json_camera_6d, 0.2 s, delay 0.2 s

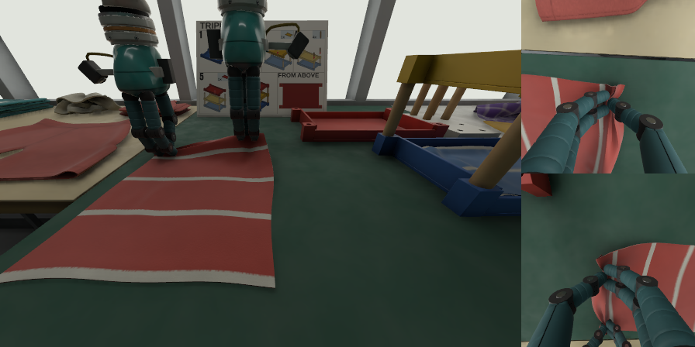R -22 -71 292, 0 85 53, 2 53 -85, 0, tips 0 -10 146, 12 2 147, -12 0 147. L -171 -50 315, 0 85 53, 0 -53 85, 0, tips 0 7 147, 12 -6 148, -12 -5 148. Base. Head 0 32. Camera 144, 0 -85 -53
{"right": {"position": [-0.022, -0.071, 0.292], "rotation": [1.000, -0.006, 0.016, 0.017, 0.531, -0.847], "gripper": 0.000, "thumb": [0.000, -0.010, 0.146], "index": [0.012, 0.002, 0.147], "middle": [-0.012, 0.000, 0.147]}, "left": {"position": [-0.171, -0.050, 0.315], "rotation": [-1.000, 0.000, 0.001, 0.001, -0.528, 0.849], "gripper": 0.000, "thumb": [0.000, 0.007, 0.147], "index": [0.012, -0.006, 0.148], "middle": [-0.012, -0.005, 0.148]}, "base": [0.000, 0.000, 0.000], "head": [0.001, 0.558]}

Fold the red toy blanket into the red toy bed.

{"right": {"position": [-0.022, -0.077, 0.290], "rotation": [1.000, -0.006, 0.016, 0.017, 0.531, -0.847], "gripper": 0.000, "thumb": [0.000, -0.003, 0.143], "index": [0.012, -0.003, 0.144], "middle": [-0.012, -0.006, 0.144]}, "left": {"position": [-0.173, -0.061, 0.305], "rotation": [-1.000, 0.000, 0.001, 0.001, -0.528, 0.849], "gripper": 0.000, "thumb": [0.000, -0.004, 0.142], "index": [0.012, 0.004, 0.144], "middle": [-0.012, 0.003, 0.144]}, "base": [0.000, 0.000, 0.000], "head": [0.001, 0.557]}
